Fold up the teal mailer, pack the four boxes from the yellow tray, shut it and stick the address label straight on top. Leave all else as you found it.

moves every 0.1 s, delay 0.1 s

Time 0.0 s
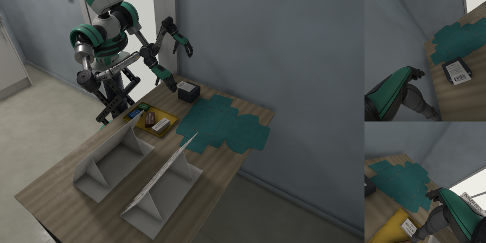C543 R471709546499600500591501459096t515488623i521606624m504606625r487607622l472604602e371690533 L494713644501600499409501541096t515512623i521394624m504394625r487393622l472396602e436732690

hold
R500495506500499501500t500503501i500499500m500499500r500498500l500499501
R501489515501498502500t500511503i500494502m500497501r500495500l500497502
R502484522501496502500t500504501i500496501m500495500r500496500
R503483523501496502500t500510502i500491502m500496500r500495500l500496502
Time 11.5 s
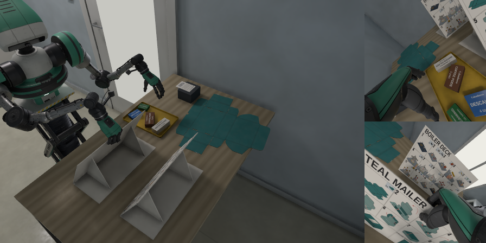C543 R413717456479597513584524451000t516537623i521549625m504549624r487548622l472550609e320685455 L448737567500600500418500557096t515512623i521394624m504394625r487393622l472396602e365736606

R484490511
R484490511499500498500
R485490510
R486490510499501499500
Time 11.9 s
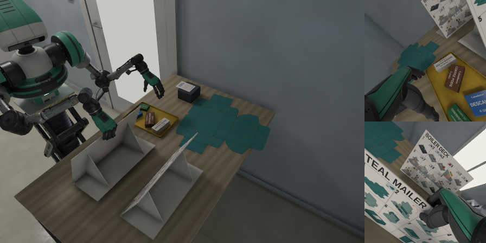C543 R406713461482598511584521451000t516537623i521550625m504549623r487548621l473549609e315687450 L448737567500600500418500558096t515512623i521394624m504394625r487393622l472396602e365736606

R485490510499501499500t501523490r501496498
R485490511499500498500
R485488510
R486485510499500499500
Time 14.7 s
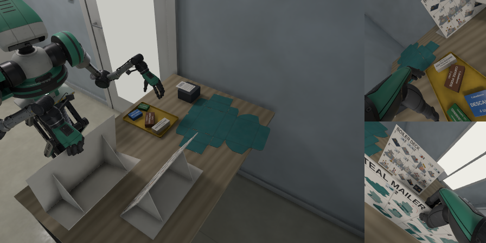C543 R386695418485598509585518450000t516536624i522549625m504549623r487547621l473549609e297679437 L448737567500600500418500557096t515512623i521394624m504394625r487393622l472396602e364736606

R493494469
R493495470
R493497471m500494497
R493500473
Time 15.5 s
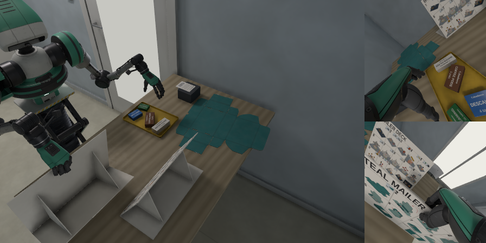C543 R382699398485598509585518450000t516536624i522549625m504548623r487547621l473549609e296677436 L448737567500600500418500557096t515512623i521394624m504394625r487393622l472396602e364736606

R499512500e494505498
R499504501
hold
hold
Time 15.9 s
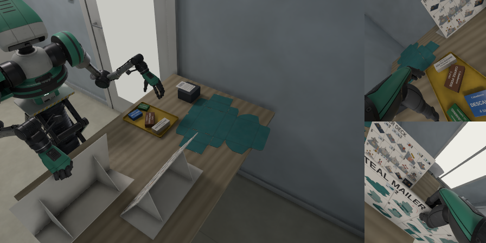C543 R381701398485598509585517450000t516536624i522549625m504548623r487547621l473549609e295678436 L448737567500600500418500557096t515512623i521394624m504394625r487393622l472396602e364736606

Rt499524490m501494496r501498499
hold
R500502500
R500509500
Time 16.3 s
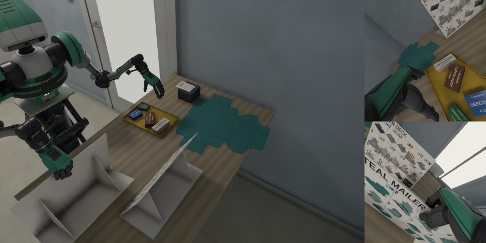C543 R381702398485598509585517450000t515536624i522549625m504548623r488547621l473549609e295678436 L448737567500600500418500557096t515512623i521394624m504394625r487393622l472396602e365736606

R500513500
R500513500
R499512500
R499510500
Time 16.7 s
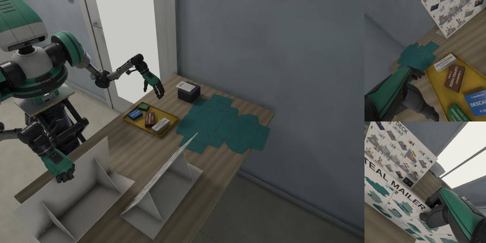C543 R381708398485598509585518450000t515536624i522549625m504548623r488547621l473549609e294681436 L448737567500600500418500557096t515512623i521394624m504394625r487393622l472396602e365736606

R499507500
hold
hold
R500498501i498483491r500499500
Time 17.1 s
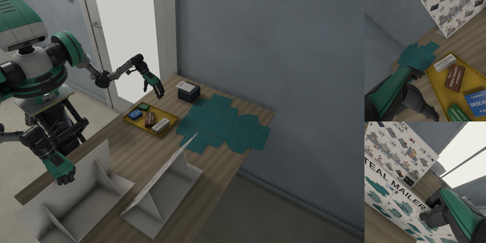C543 R381710398485598509585518450000t515536624i522549625m504548623r488547621l473549609e293683436 L448737567500600500418500557096t515512623i521394624m504394625r487393622l472396602e364736606

hold
hold
Rt500523490i499484492m501493496r500497499
hold
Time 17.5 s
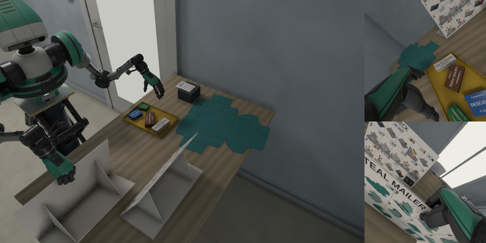C543 R381710398485598509585517450000t515536624i521549625m505548623r487547621l473549609e293683436 L448737567500600500418500557096t515512623i521394624m504394625r487393622l472396602e365736606

hold
Rt500512496i499492496m500497498r501499499
Rt499500500i499500500m499500500r501500500
Rt499499500i499501500m500501500r500501500l500501500
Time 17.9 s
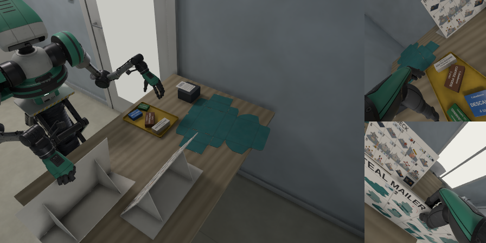C543 R381710398485598509585517450000t516535624i522549625m505549623r488548621l473549609e293683436 L448737567500600500418500557096t515512623i521394624m504394625r487393622l472396602e364736606

Rt499499500i499502500m500502500r500502500l500502500
Rt500499500i500502500m500502500r500503500l500503500
Rt500498500i500502500m499503500r500503500l500504500
Rt500495500i500513501m499509501r500507500l499510500
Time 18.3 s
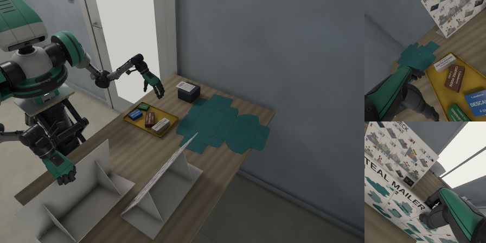C543 R381709398485598509585517450005t515533624i521553625m504552623r488551621l473553609e293682436 L448737567500600500418500557096t515512623i521394624m504394625r487393622l472396602e364736606

Rt500497500i500514500m500509501r500513501l498511501
Rt500499500i500510499m500507501r499513501l499509501
Ri500501500m500504501r500507500l500506500
R503501498t500499500i500499500m500504501r500503499l501505500
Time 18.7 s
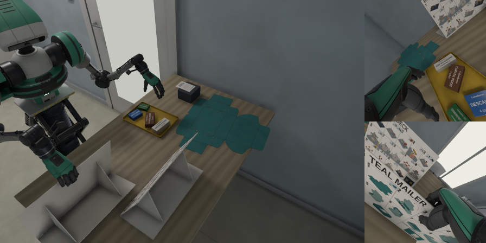C543 R381709398485598509585517450018t515530624i521564625m504562625r487564622l472564609e293682436 L448737567500600500418500557096t515512623i521394624m504394625r487393622l472396602e364736606

R508504494499500498500m500504501
R513506491498500497500t500497500i500502500m500505500r500503500l500504500
R515507490498500497500i500502500m500503500
R514506491t500496500i500504500m500503500r500504500l500504500
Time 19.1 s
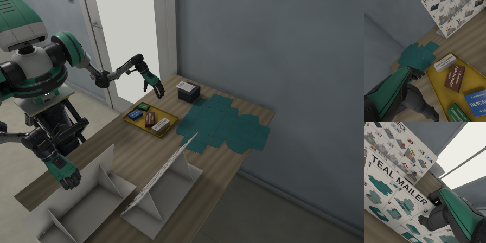C543 R386712395488599507585514450024t515528624i521567626m504567625r487566622l473568609e297682437 L448737567500600500418500557096t515512623i521394624m504394625r487393622l472396602e364736606

R512506493499500498500i500503500m500502500
R509504494t500495500i500505500m500504500r500504500l500504500
R507502495499500498500r500503500l500503500
R505501496499500498500t500495500i500504499m500504500r500504500l500504500
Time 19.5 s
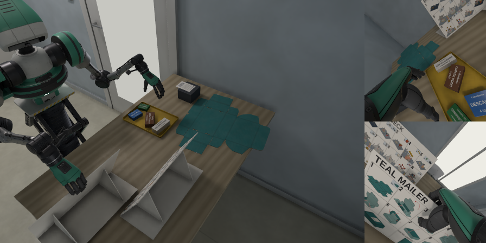C543 R391714392490599506586512450034t515523624i521573626m504571626r487571622l473573609e302680440 L448737567500600500418500557096t515512623i521394624m504394625r487393622l472396602e364736606

R505501497i500504499m500503500r500504500l500504500
R505501497499500499500t500495500i500505499m500504500r500505500l500504500
R505500497499500499500i500505500m500504500r500504500l500504500
R504498497499500498500t500495500i500505500m500505500r500505500l500504500
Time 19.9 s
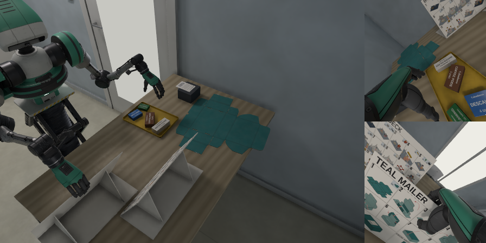C543 R392714390491599505586510450043t514518624i521578625m504575626r487576622l473578609e304679441 L448737567500600500418500557096t515512623i521394624m504394625r487393622l472396602e364736606

R501493499498500498500i500502501l500504500
R499489500498500497500t501495500i500502501m500504500r500504500l500505500
R499488500m500503500r500503500
R500487500499500497500t500495500i500502500m500504500r500504500l500504500
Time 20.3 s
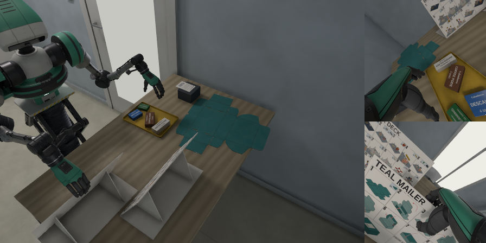C543 R393711390494600503586506450053t515513624i521582626m504580626r487581622l473584609e303679440 L448737567500600500418500558096t515512623i521394624m504394625r487393622l472396602e365736606

R500486501498500497500t500496500i500503500m500504500r500504500l500503500
R499485501498500497500t500496500i500503500m500504500r500504500l500503500
R499482501498500497500t500496500i500504500m500504500r500504500l500503500
R499480501498500496500t500495500i500504500m500504500r500505500l500501500
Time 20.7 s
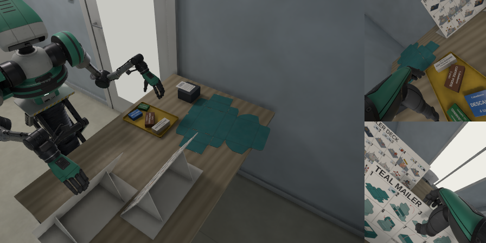C543 R393705390499600500586501450062t515509624i521586626m504585626r487586622l473589609e300679439 L448737567500600500418500557096t515512623i521394624m504394625r487393622l472396602e365736606

R499478500498500495500i500504500m500504500r500504500l500502499
R489483503498499496500t500495500i500504500m500504500r500504500l500504499e481502490
R471490510m500504500r500504500e462512485
R455498515500499499500t500495500i500504500m500505500r500505500l500503499e448518483
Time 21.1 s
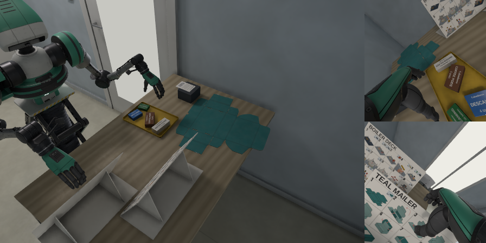C543 R388698392504600497587495450072t515503624i521591626m504590626r487591622l473593608e292681435 L448738567500600500418500558096t515512623i521394624m504394625r487393622l472396602e365736606

R450499517500498499500l500503499e445516486
R450500518t500495500i500505500m500505500r500504500l500505498
R450500518501498500500r500503500
R451499518501497500500t500495500i500505500m500505500r500505500l500504498
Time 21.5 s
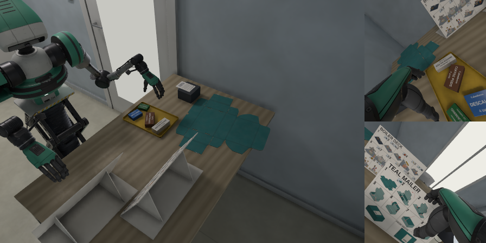C543 R368698399506600496588493452083t515498624i521596626m504596626r487596622l473597606e270686431 L448737567500600500418500557096t515512623i521394624m504394625r487393622l472396602e365736606

R451499518t500497500
R451499518500498500500t500496500i500504500m500504500r500505500l499503498
R451499517500498500500r500503500
R450500517501498500500t500496499i500503499m500504499r500504500l499505498
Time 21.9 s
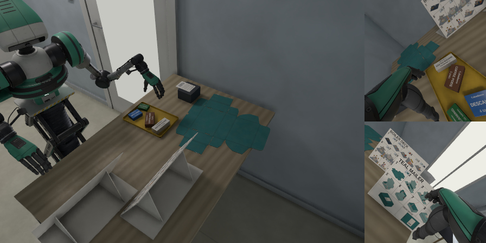C543 R349697406507600495589492455094t515492624i521602626m504601626r487602622l473598606e247684433 L448737567500600500418500558096t515512623i521394624m504394625r487393622l472396602e365736606

R450500517501498500500
R451499518501498500500t500496499i500504499m500505500r500504500l499506497
R451498518500497500500l500503498
R461499515e456446536
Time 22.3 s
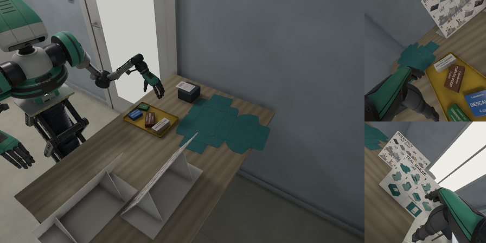C543 R327697415507600495590491458096t515488623i521603625m504606625r487607622l472604603e222666444 L448737567500600500418500558096t515512623i521394624m504394625r487393622l472396602e365736606

R480499508
hold
R500501498502500500500
hold
